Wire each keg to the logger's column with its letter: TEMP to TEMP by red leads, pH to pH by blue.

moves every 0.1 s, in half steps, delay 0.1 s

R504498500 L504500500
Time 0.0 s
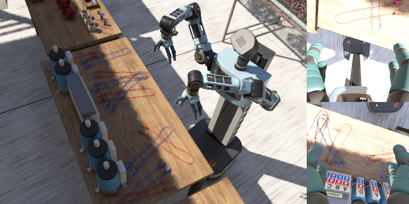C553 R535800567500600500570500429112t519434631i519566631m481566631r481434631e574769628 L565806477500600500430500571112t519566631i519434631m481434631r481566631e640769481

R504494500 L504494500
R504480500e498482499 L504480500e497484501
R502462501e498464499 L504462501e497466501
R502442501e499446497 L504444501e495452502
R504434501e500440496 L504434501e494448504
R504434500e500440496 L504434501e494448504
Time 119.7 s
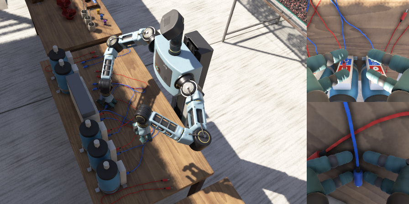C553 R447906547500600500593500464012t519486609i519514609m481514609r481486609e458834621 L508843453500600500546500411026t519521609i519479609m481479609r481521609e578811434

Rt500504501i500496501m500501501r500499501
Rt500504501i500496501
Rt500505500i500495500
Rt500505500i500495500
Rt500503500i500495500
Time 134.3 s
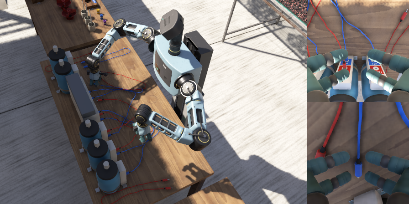C553 R423903590500600500487500401020t519482608i519518608m481518608r481483608e467823648 L507843453500600500546500411026t519521609i519479609m481479609r481521609e578811434

R503530499i500501501r500499501
R502518501m500503502
hold
Ri500502501r500498501
Rm500502501
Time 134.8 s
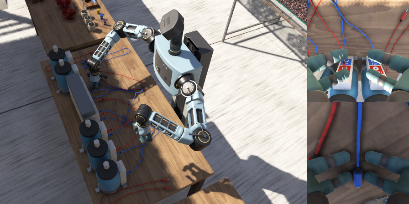C553 R423906590500600500487500401019t519482608i519517608m481518608r481483608e467824647 L508843453500600500546500411026t519521609i519479609m481479609r481521609e578811434

Rt500499502i500502502m500502502r500498502
Rr500497502
Rt500504501i500496501m500496501r500503501
Rr500504501
R502506501t500504501
Rt500504501i500496501m500496501r500504501
Rt500504501i500496501m500496501r500504501
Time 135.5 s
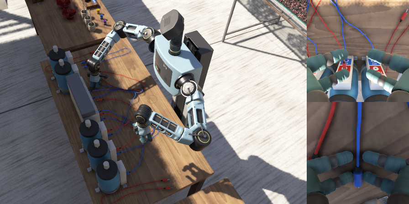C553 R423906590500600500487500401011t519487608i519513608m481514608r481486608e467824647 L508843453500600500546500411026t519521609i519479609m481479609r481521609e578812434

Rt500504501i500496501m500501501r500499501
Rt500505500i500495500
Rt500505500i500495500
Rt500504501i500496501
Rt500504501i500496501
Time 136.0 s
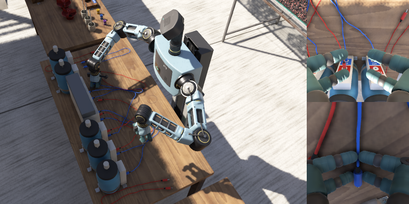C553 R423906590500600500487500401000t519493609i519508609m481514609r481486609e467824647 L508843453500600500546500411026t519521609i519479609m481479609r481521609e578812434

Rt500500501i500499500m500499500r500501500
Rt500505495i500491493m500490494r500510494
Rt500510491i500484486m500482487r500517487
Rt500513487i500480480m500479481r500521481
R500494504502494501500t500512489m500481483r500519483
R500476511502484501500i500482482
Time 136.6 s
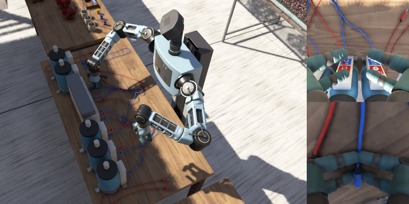C553 R423906590500600500487500401000t519495607i519506607m481511607r481488607e467824647 L507843453500600500546500411026t519521609i519479609m481479609r481521609e578811434

R494458521501466503500
R486446531499446504500
R477448543499430504500
R469456548499422504500
R460470543499430504500
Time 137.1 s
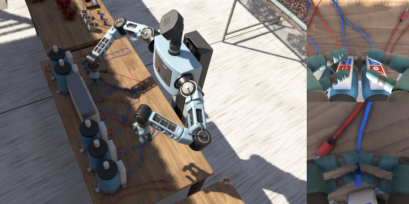C553 R421898595498600499518500402000t519495607i519506607m481511607r481489607e468818652 L507843453500600500546500411026t519521609i519479609m481479609r481521609e578811434

R454486530499448504500
R460498515501468503500
hold
hold
hold
